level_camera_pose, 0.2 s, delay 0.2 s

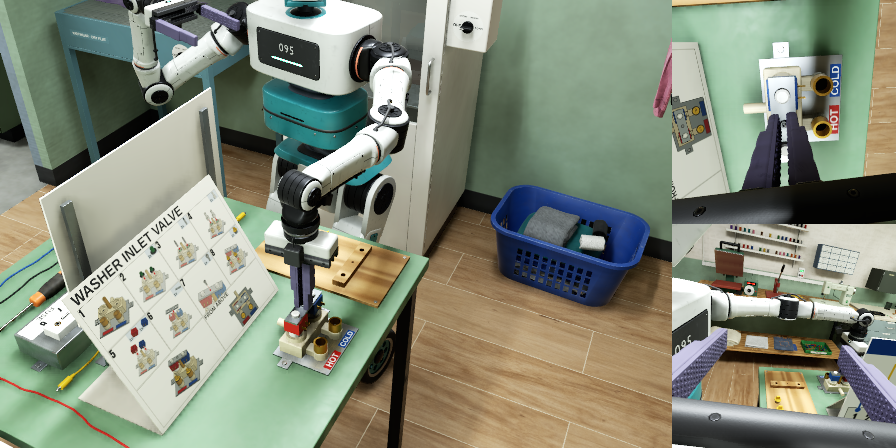R -282 563 1528, 80 12 -58, -58 -3 -81, 128. L -61 899 975, 0 100 0, 93 0 -36, 8. Base. Camera 992, 0 59 81, 100 0 0
R429641632580512442442497419128 L485725494500600500593500464008 B500500500

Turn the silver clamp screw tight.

L484724494499600501593501463023
